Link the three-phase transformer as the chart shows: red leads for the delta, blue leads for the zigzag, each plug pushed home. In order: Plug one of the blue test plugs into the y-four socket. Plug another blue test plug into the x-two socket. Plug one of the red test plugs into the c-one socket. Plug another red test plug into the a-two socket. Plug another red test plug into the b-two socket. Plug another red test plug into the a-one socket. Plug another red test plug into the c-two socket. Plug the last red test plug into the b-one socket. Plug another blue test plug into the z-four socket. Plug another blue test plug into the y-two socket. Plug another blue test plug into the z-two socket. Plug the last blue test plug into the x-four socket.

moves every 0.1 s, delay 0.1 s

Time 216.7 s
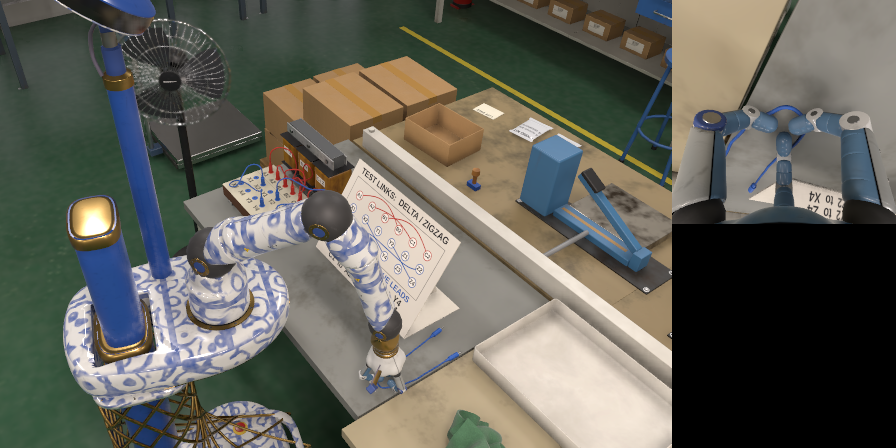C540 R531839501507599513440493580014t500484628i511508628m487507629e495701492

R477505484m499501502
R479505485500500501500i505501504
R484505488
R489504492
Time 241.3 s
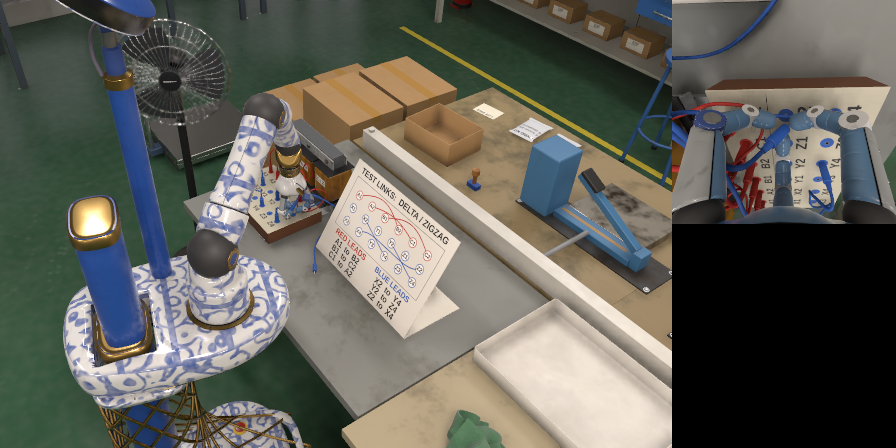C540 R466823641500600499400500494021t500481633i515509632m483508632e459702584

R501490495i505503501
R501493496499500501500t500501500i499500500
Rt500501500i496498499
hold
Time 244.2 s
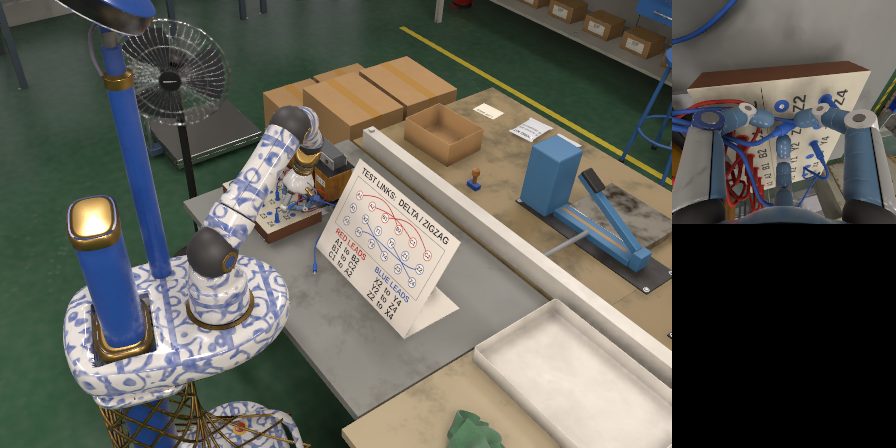C540 R465820642473596499404473494026t500479633i518510632m481510632e474708580

Rt500505500i496498500m504498500
hold
Rt500504500i496498500m504498500
Rt500504500i496498500m504498500
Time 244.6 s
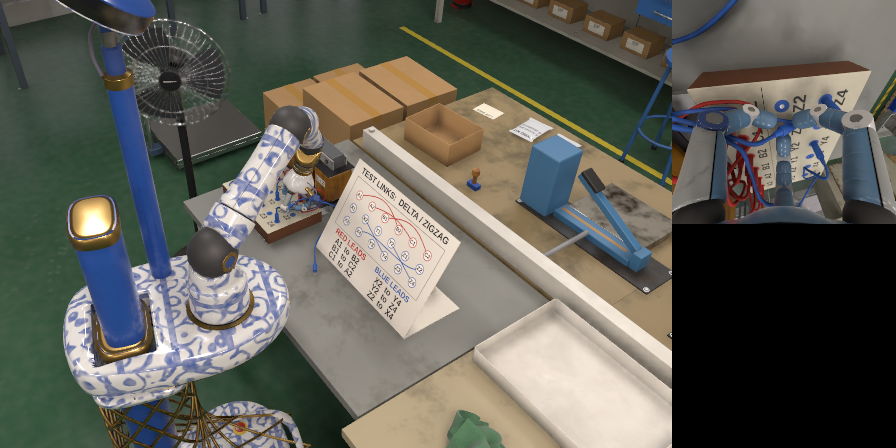C540 R465820642473596499404473494019t500483633i516509633m484509632e474708580

Rt500504500i496497500m502499500
Rt500504500i495497500m500501500
Rt500504500i494497499m499501500
Rt500501499i496498497m504498498
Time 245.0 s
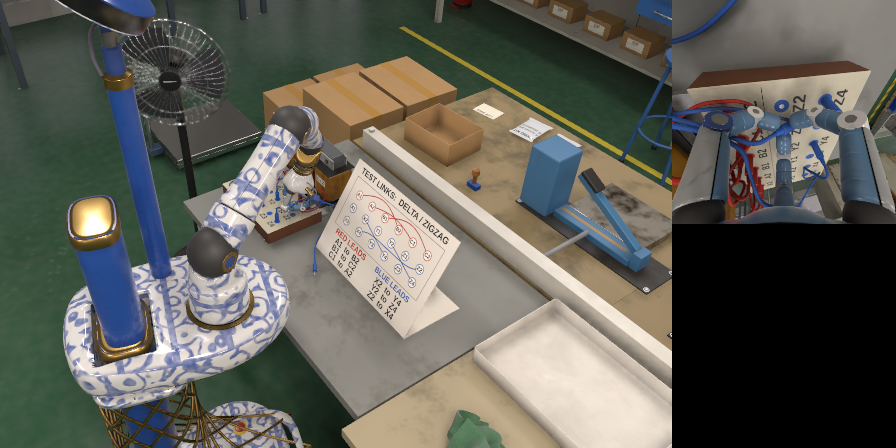C540 R465820642473596499404473494013t500487633i514507634m486508633e474708580

Rt500501499i496498497m506497498
Rt500501498i495498496m507496497
Rt500502499m507496497
Rt500503498i493498496m507496496
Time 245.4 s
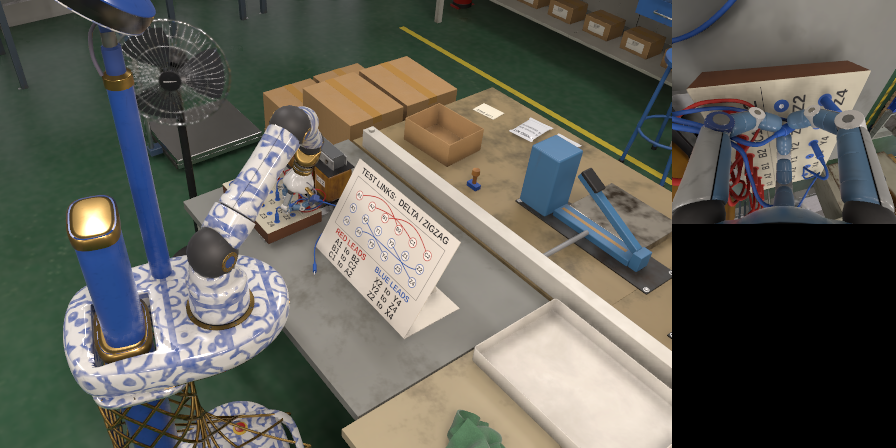C540 R465820642473596499404473494011t500489632i513505633m487508633e474708580

hold
Rt500503498i492498495m508495495
Rt500503498i492498495
hold
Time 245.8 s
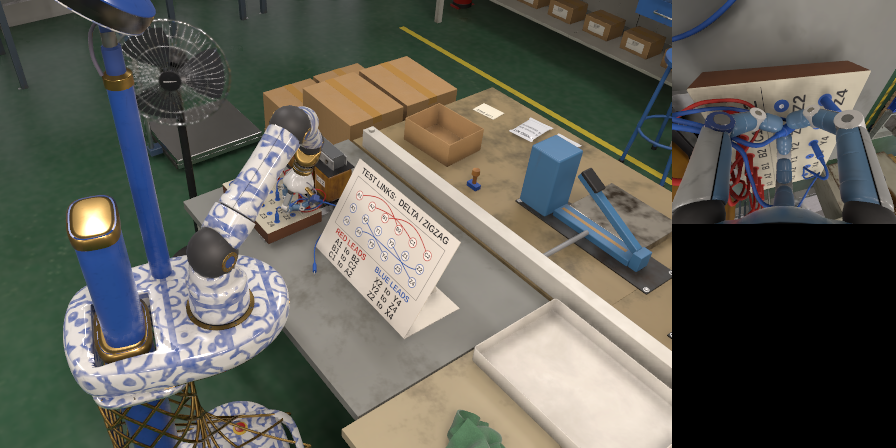C540 R465820642473596499404473494010t500490631i512504633m487508633e474708580

hold
hold
hold
hold
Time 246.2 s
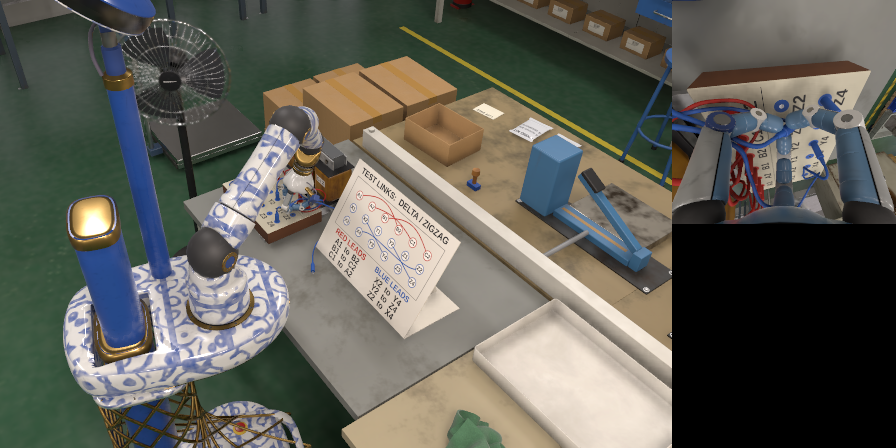C540 R465820642473596499404473494009t500490631i512504633m487508633e474708580

hold
hold
hold
R500499500
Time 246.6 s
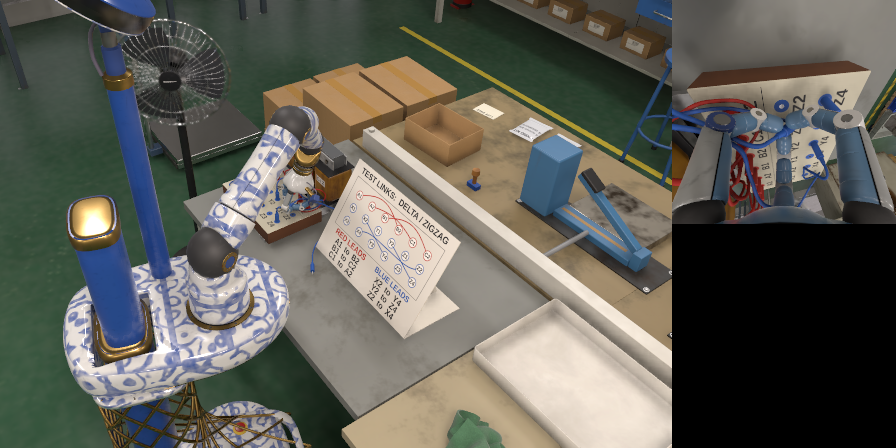C540 R465820642473596499404473494009t500490631i512504633m487507633e474708580

R500498500
R500495500
R500492500500500499500t500501500i494500497m506496497
R499487500500500497500t500500501i496501498m505497497
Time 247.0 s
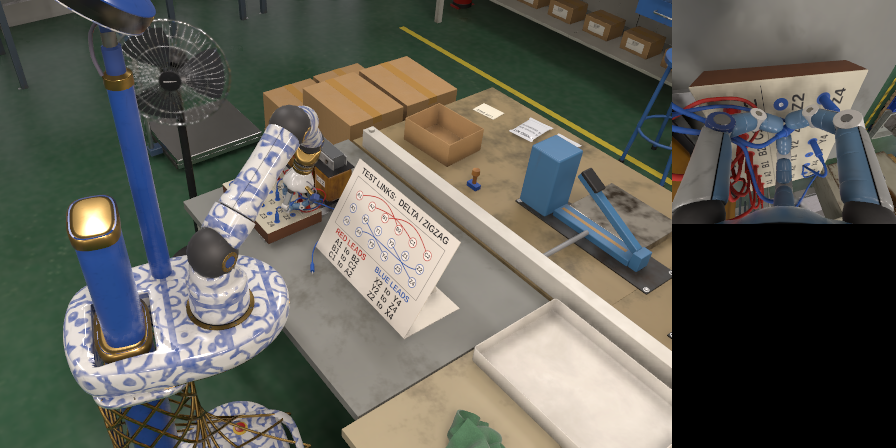C540 R465819642473596499404473494009t500490631i512503632m487507633e474708580

R499482500500500495500
R499477501500500492500m505497497
R499473500501500490500t500501499
R498472499501500489500i495501498m506497497
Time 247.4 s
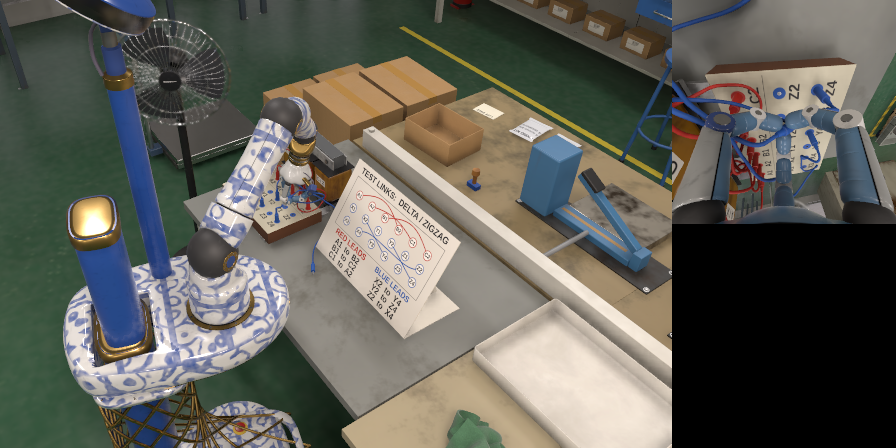C540 R465810642484599500402484494010t500489632i512503632m486507633e467699577

R498472496500499489500i496501498
R499478489500497490500i495501498
R499484480500495492500t500502499
R499491469500492495500i494500497m507496496
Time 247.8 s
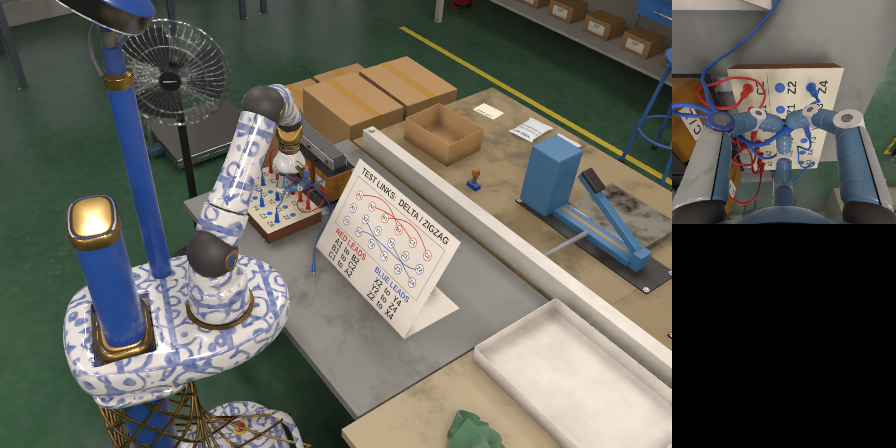C540 R464802639496600500400496491010t500489632i512504633m487507634e460692574

R498497461500490498500i493499496
R499503455499488499500t500503498i492499495m508495495e495481476
R499507454499487500500i492498495m509495494
R499510454499487500500t500503498
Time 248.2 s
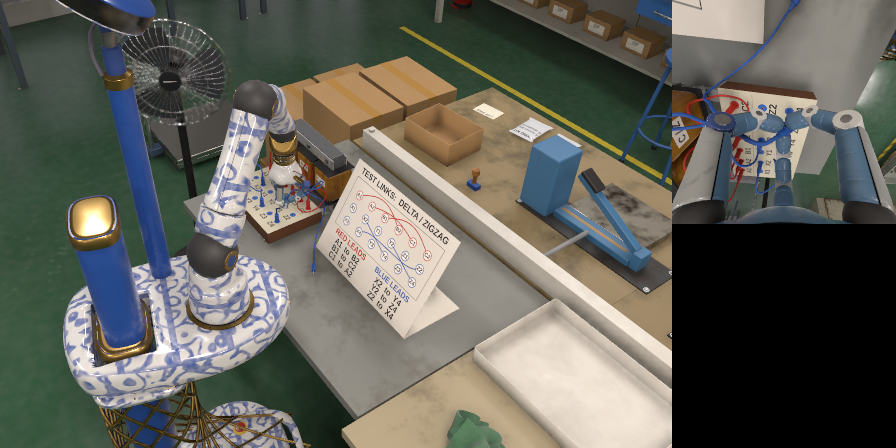C540 R464802620500600500404500473008t500490631i511504632m487506633e457682562

R499514455499488500500
R499517456499489500500t500502499i493499496m508497495
R499519460499490500500i494500497m507497496
R499523469499492500500
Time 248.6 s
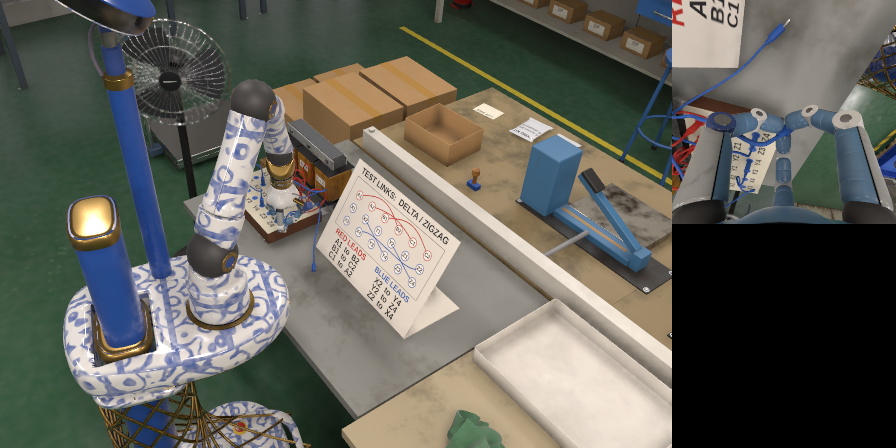C540 R463809603500600500409500458007t500491631i512503632m487507633e457679556

R499526478499494500500
R500530489
R500532495500499500500
R500531499i493499496m508496495
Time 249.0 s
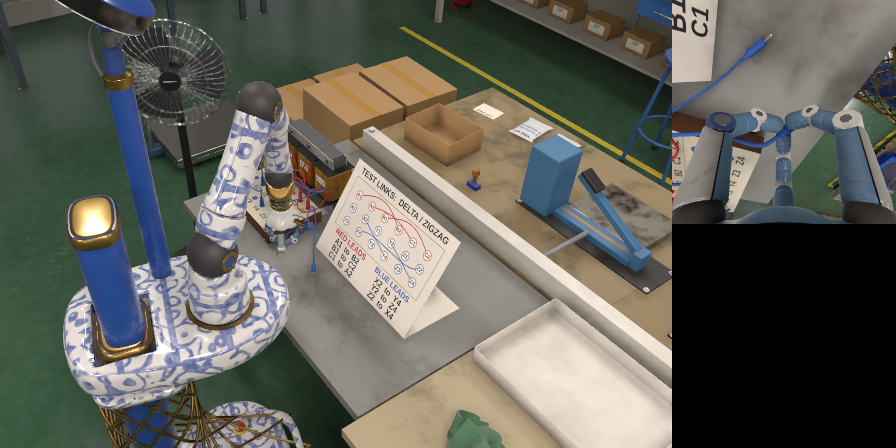C540 R463821596500600499412499453007t500491631i512503632m487507633e461684563

R500527500t500503499i492499496
R500519500
R500512500
Rt500502498i493499496
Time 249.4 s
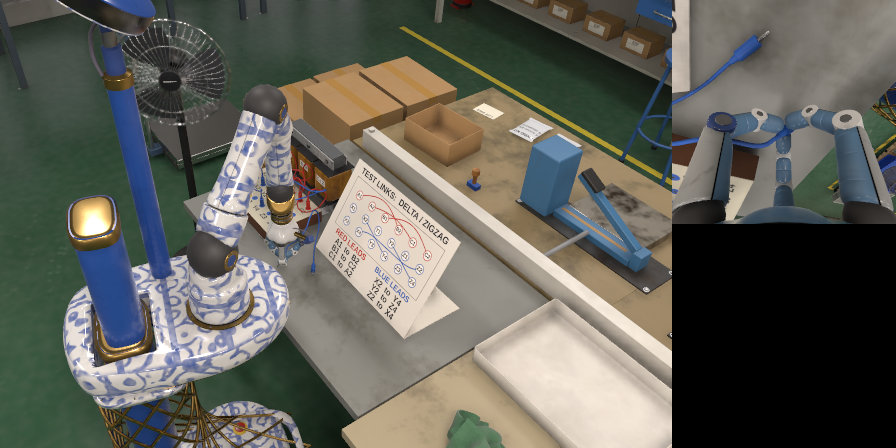C540 R463829596500600500412499453007t500491631i511503633m487507633e462689570

Rt500501499i494500497m507497496
R500500499
hold
R500500500
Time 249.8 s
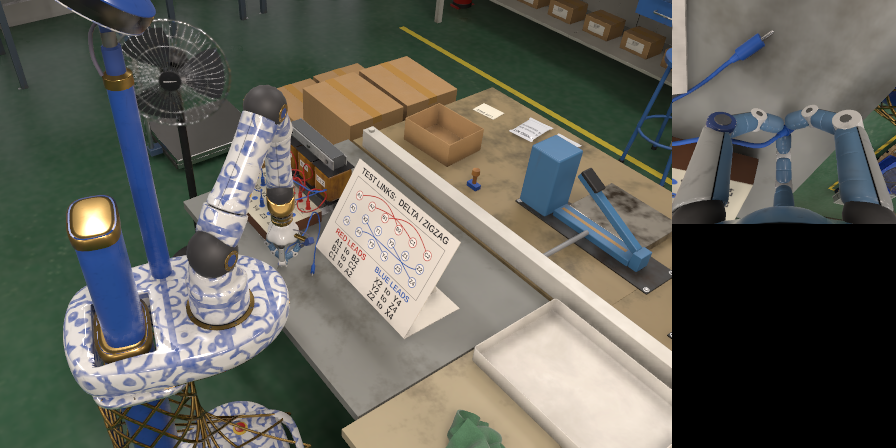C540 R463830596500600500412500453007t500491631i511503633m488507633e462690571

R501501501
R502503501500499500500
R503507502
R503509503
R503510503
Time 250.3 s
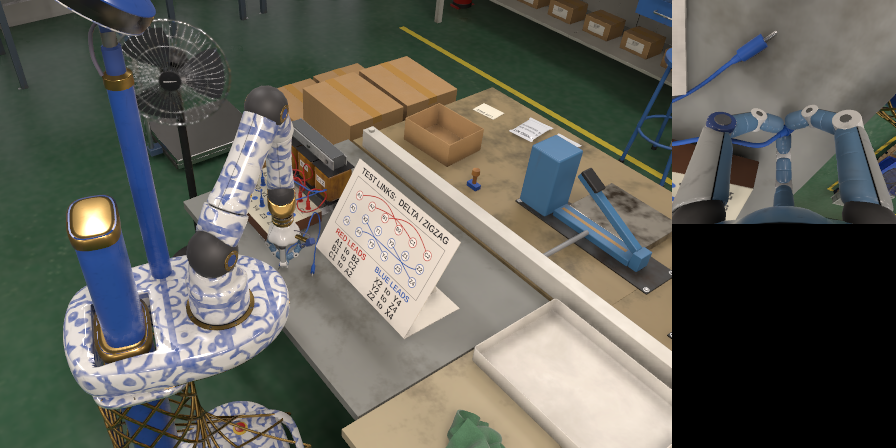C540 R464832597500600500412500452007t500491631i511503633m488507633e462691572

R503510503
R503509502
R502508502500499499500t500503498i494499497m507496496
Ri495500498m506497497
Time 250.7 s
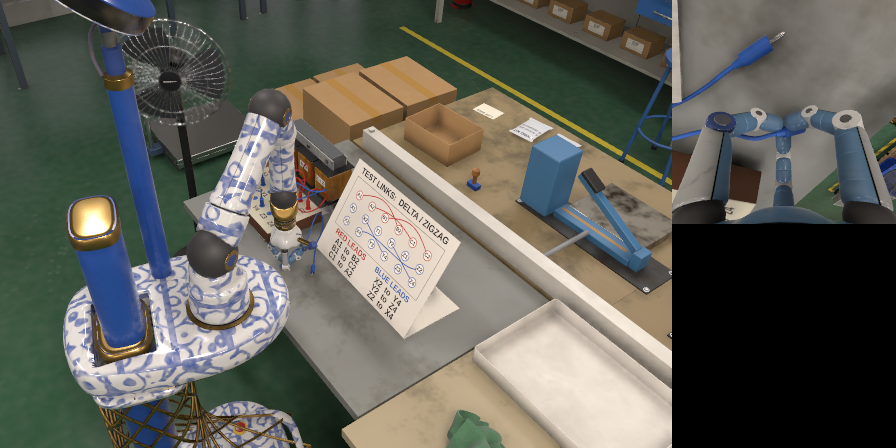C540 R465836598499600500412499453007t500490632i511503632m488506633e464695575

hold
hold
Rt500502499
Rt500499499i498502499m503499498
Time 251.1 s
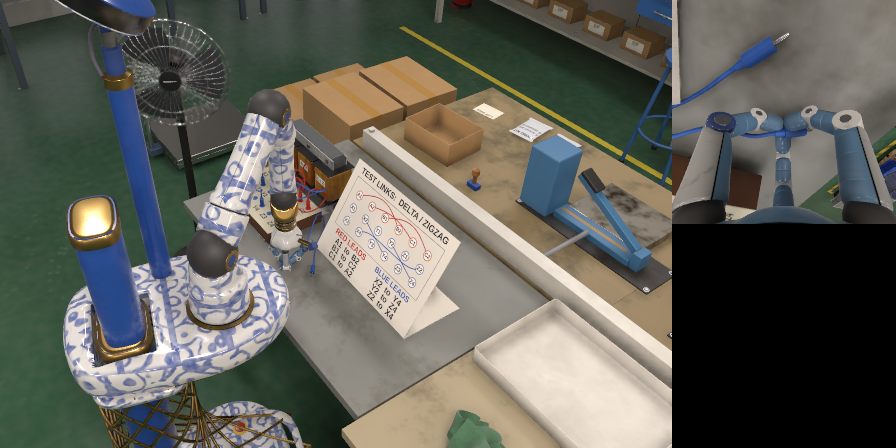C540 R465837598500600500412500452007t500490632i511503631m488506633e463695576

Rt500493501i504505501m497503500
Rt500489500i508508501m494505500
R500499500501501500500t500489501i508508502m493505500
Rt500494500
R500496500i503502500
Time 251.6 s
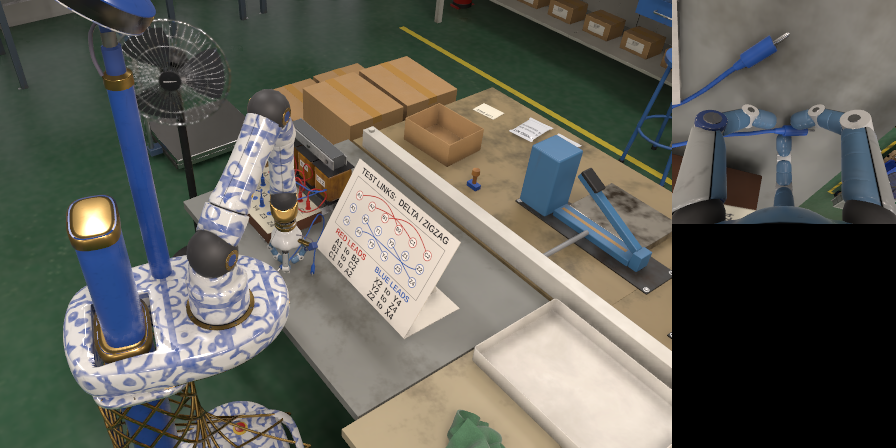C540 R465837598500600500412500452022t500480633i516509632m483510632e463695576

R500494500i501500500m499500500
R500487500
R500482500
R500482499
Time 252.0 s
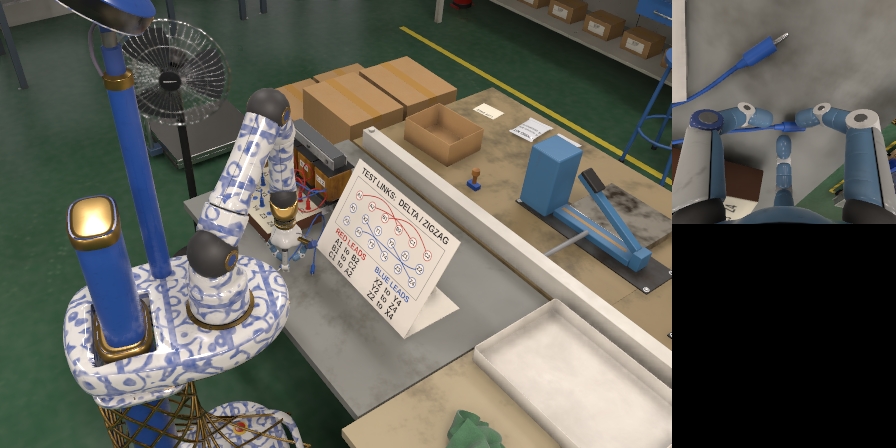C540 R465834599500600501412501452028t500478633i519511633m481511633e463693574

R500487500
R500493500
hold
hold
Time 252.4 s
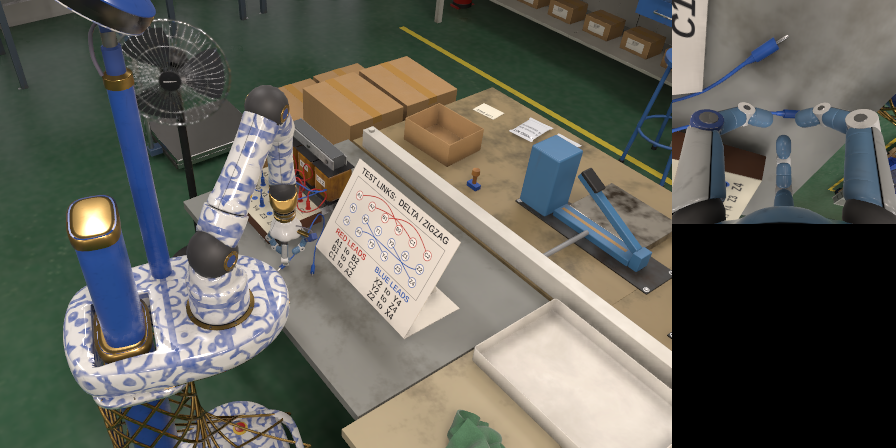C540 R465828599501600501412501452028t500478633i519511633m480511633e463689569

hold
hold
R501500501
R503500502 B498499500
R505500503 B495498500
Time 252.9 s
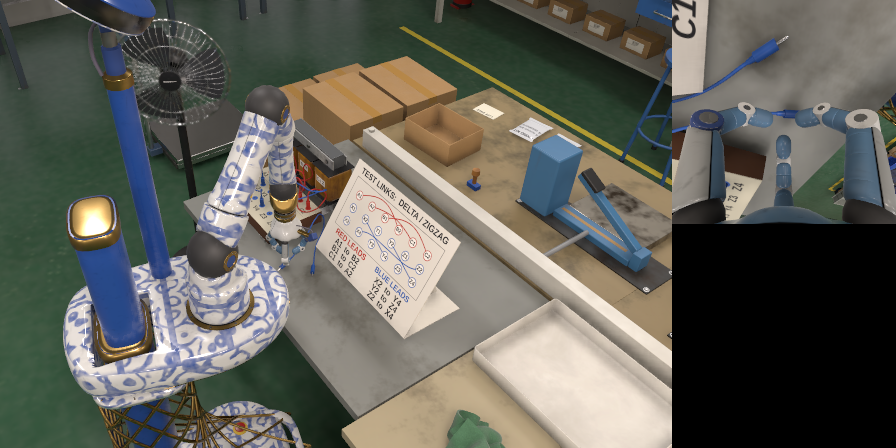C540 R466828599500600500412501452028t500478633i519511633m480511633e463689569

R506499504e503502500 B492498500
R507499506e504503500 B490497500
R510500508e506503500 B488496500
R512500507e508504500 B487496500
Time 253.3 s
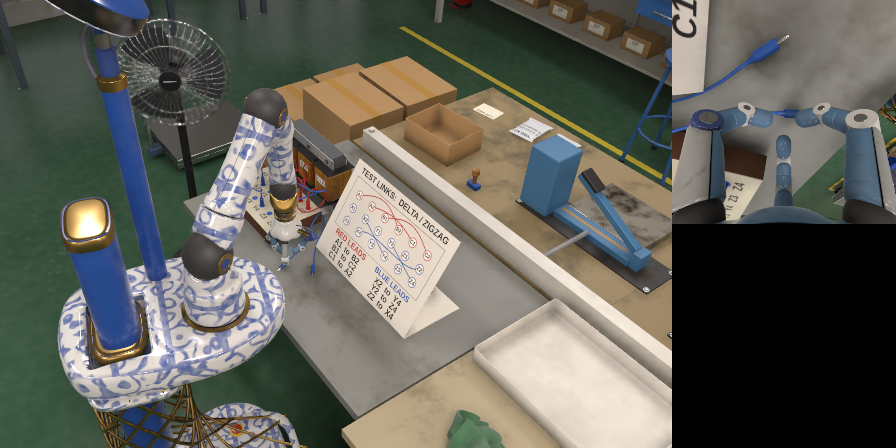C540 R465828599500600500412500452028t500478633i519511633m480511633e462690567

R512499508e508504500 B486496500
R512500509e508505500 B485495500
R512500508e508505500 B485495500
R513500508e508505500 B485495500
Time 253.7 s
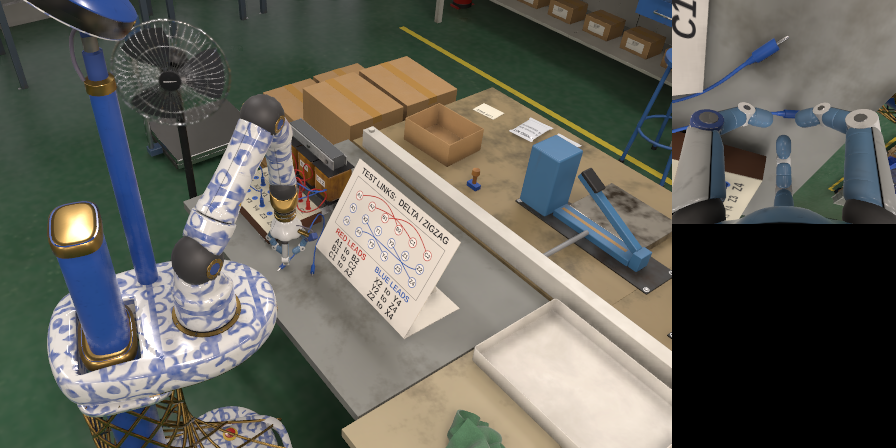C540 R465828599500600500412500452028t500478633i519511633m480511633e460692564

R512499509500500500500e507504500 B486496500
R510499508e505504500 B488496500
R509500506e505504500 B490496500
R507500504e504503501 B492497500
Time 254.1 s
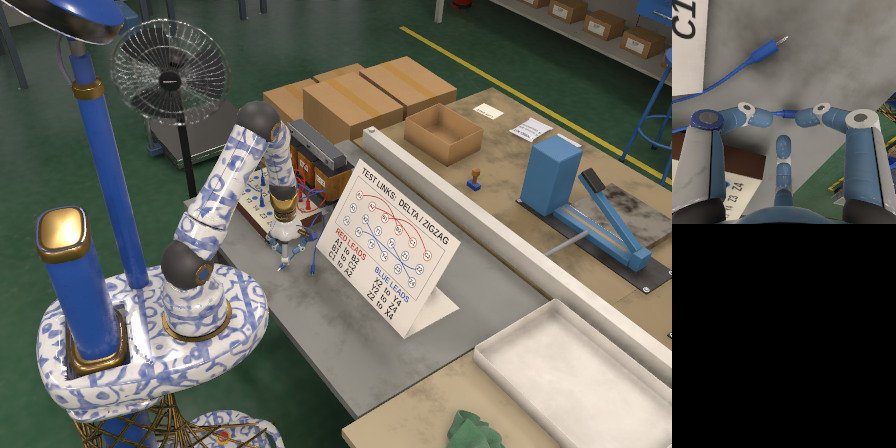C540 R465828599500600500412500452028t500478633i519511633m480511633e459693560

R505500503e502502501 B494498500
hold
hold
hold
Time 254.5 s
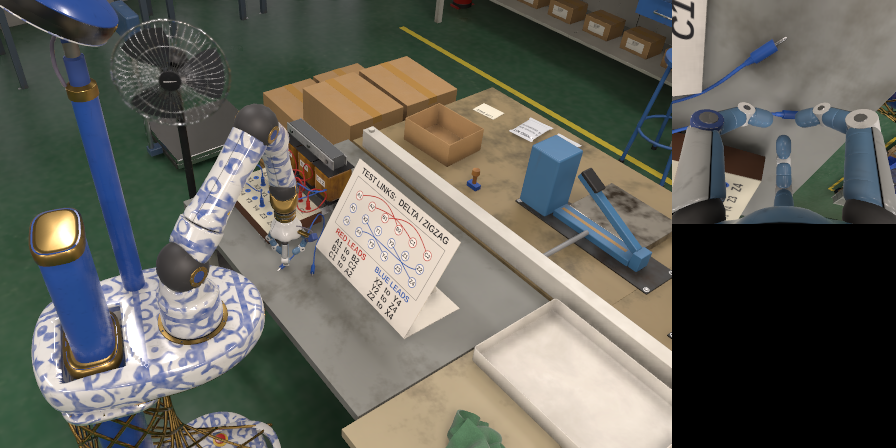C540 R465828598500600500412500452028t500478633i519511633m480511633e458694559

hold
hold
R499500500500505500500
R499500500501512499500
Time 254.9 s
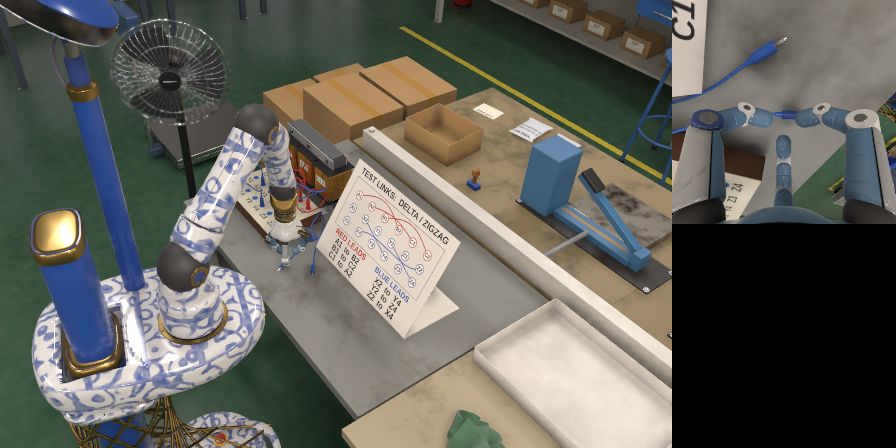C540 R465828598500600500412500453028t500478633i519511633m480511633e458694559

R497499499502523499500
R496499498503532499500
R495500498503537499500
R495501499503539499500
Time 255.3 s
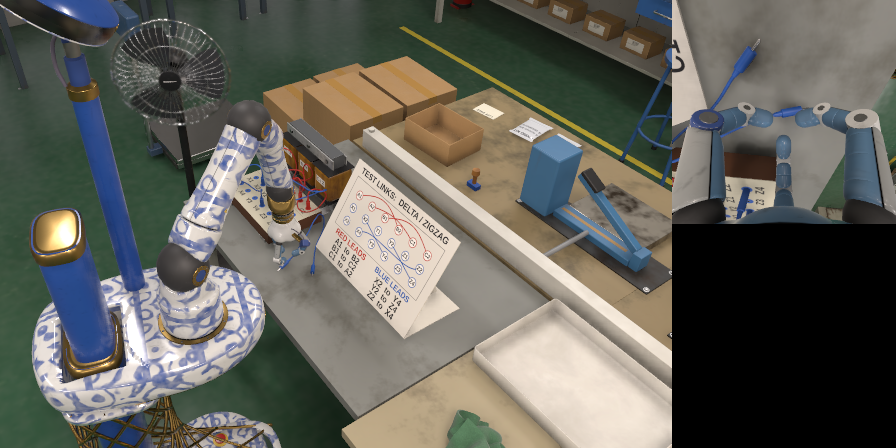C540 R464828598502600503400503494028t500478633i519511633m480511633e452693561

R495501499504540499500
R495502498504539499500
R495503498505538500500
R495503498504535500500
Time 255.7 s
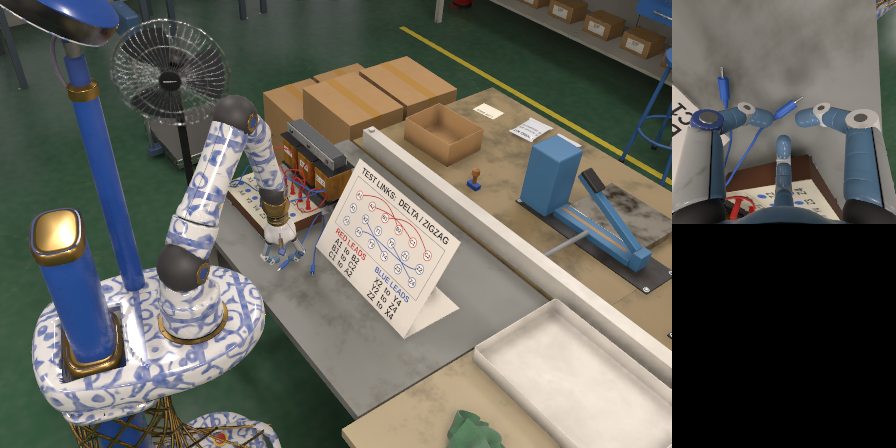C540 R462829597506600506413502549028t500478633i519511633m480511633e444692564

R497502499503527500500
R498502499502518500500
R499501499501509500500
hold
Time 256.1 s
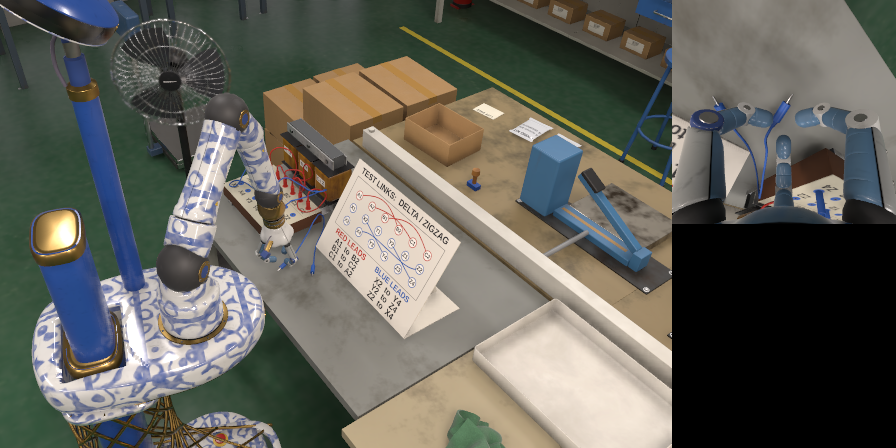C540 R461830597508599507431501572028t500478633i519511633m480511633e441692566

hold
hold
hold
R500504500501496500500
R499508500501493499500
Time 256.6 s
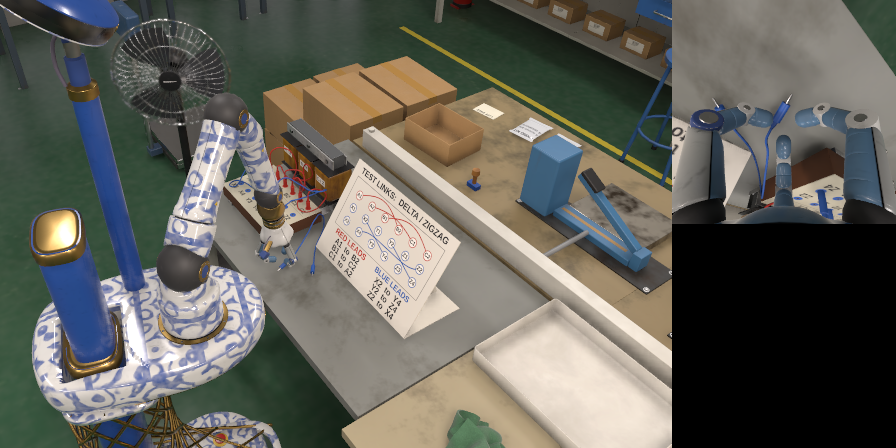C540 R461830597508599507431500572028t500478633i519511633m480511633e441692566

R500512500500493499500
R501513501500495499500
R501512501
R501509500
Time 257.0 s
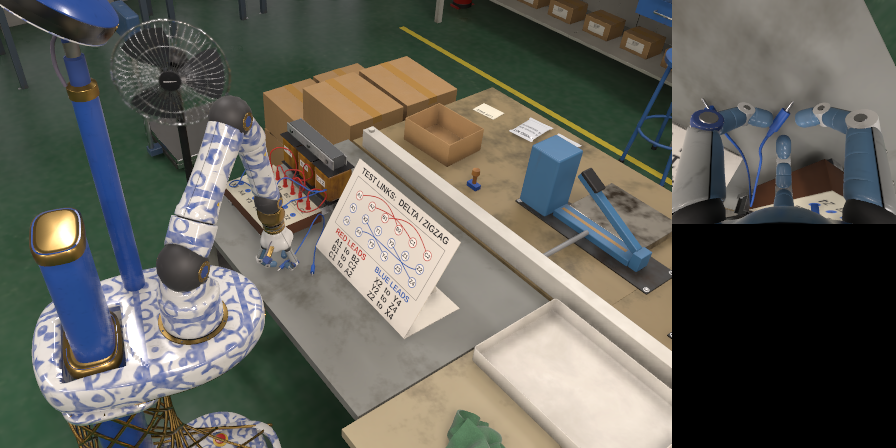C540 R461835597508599508425501566028t500478633i519511633m480511633e442695568

R500505500500500500500
hold
hold
Rt500503500i498499500m503499500
Rt500505500i493496500m507496500
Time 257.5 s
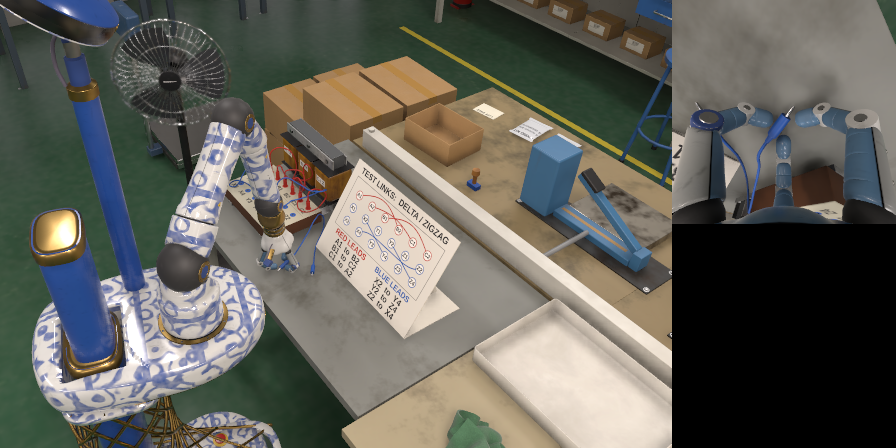C540 R461837597508599508425501566028t500478633i519511633m481511633e443697570

Rt500505500m506497500
Rt500504500i496498500
Rt500504500i496498500m504498500
Rt500499499i499499499m501499499
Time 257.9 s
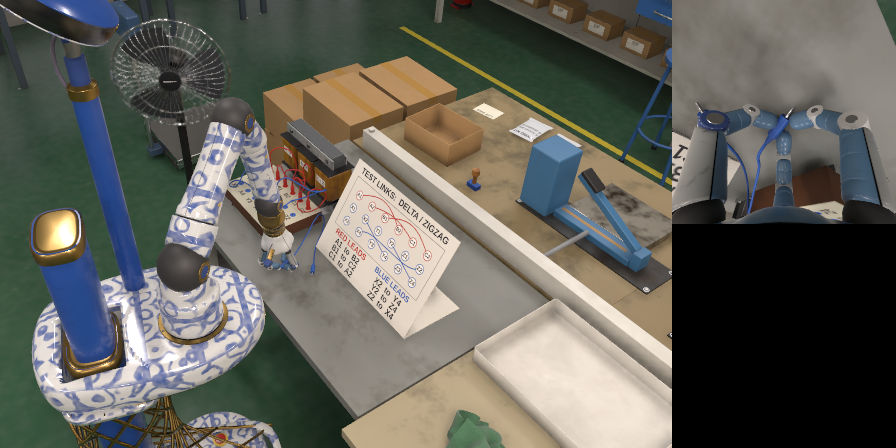C540 R461837597508599508425501566016t500483633i514508633m486508633e443697570

Rt500501498i496497497m504498497
Ri496497496
Rt500504498i495497497m504498497
Rt500503499i497498499m503498499
